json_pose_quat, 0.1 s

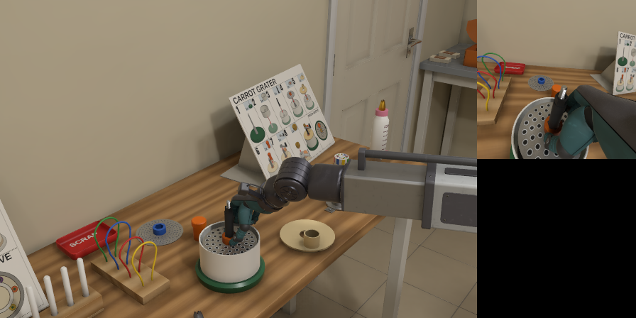R 763 218 977, 21 38 -90, 85 -53 -2, 11, tips 15 24 121, 16 68 122, 7 32 70, -7 29 64, -17 31 56. Base. Camera 131 945 1635, 57 -69 -44, -77 -63 -2
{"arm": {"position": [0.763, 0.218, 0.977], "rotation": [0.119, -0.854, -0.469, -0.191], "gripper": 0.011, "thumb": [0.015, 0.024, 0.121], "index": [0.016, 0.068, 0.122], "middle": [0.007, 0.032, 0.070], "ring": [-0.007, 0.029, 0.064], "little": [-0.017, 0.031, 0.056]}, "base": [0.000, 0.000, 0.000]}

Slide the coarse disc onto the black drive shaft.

{"arm": {"position": [0.763, 0.218, 0.978], "rotation": [0.119, -0.854, -0.470, -0.190], "gripper": 0.012, "thumb": [0.015, 0.023, 0.121], "index": [0.016, 0.069, 0.122], "little": [-0.016, 0.031, 0.057]}}
